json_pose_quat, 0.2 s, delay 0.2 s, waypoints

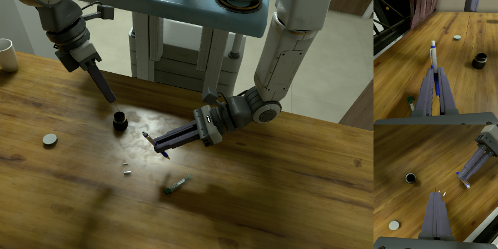R 656 -38 925, -1 37 -93, 63 72 28, 0. L 691 86 841, 36 -81 -45, -91 -41 0, 9. Camera 1060 186 1386, -63 -8 -77, -22 97 9
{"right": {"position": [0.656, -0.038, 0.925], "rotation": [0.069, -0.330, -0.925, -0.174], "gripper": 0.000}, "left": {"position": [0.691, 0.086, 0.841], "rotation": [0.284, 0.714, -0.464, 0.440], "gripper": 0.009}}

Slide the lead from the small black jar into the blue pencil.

{"right": {"position": [0.710, 0.006, 0.967], "rotation": [0.040, 0.104, -0.967, -0.231]}, "left": {"position": [0.691, 0.086, 0.840], "rotation": [0.284, 0.716, -0.464, 0.436], "gripper": 0.000}}
